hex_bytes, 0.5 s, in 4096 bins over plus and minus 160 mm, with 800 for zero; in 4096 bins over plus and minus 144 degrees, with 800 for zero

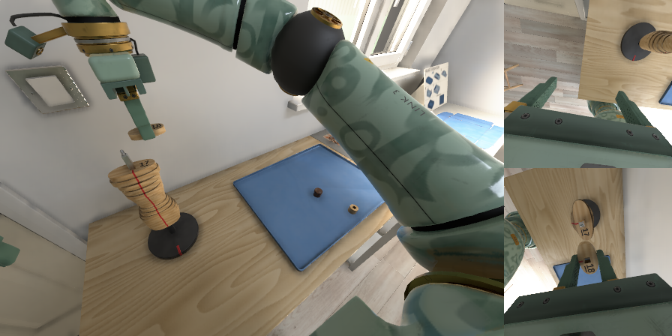R -202 156 287, 0 100 0, -55 0 84, 33. L -364 221 56, 0 100 0, 88 0 47, 110. Base. Head -28 42. Camera 519, 0 67 74, 100 0 0

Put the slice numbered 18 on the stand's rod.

8638057F7800800800B8F800800800800800800000800800800800800
